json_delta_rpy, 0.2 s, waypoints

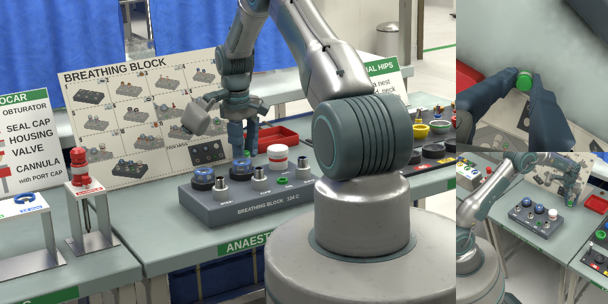R 704 -47 25, 0 0 -100, -44 90 0, 27. Base. Camera -941 559 673, 89 -31 -34, -35 -93 -6

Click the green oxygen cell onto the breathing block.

{"arm": {"position": {"x": -0.1, "y": 0.4, "z": 13.5}, "rotation": {"roll": 0.0, "pitch": 0.1, "yaw": 0.5}, "grip": 0.00}, "base": {"forward": -0.1, "left": 0.0, "turn_left": 0.0}}
